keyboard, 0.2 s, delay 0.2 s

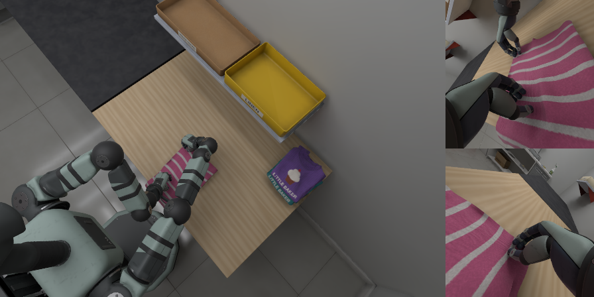R -103 1130 384, -14 99 -9, -70 -3 71, 10, tips 15 28 104, 17 50 105, 4 51 104, -10 45 102. L -178 1129 218, 14 99 2, -11 4 -99, 24, tips 11 -19 105, 18 -56 105, 3 -55 105, -10 -56 102. Base. Camera 1963, 5 95 32, 100 -6 0

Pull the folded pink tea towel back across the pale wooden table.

R> r1 L> r2 x4 thumb 0 -1 0
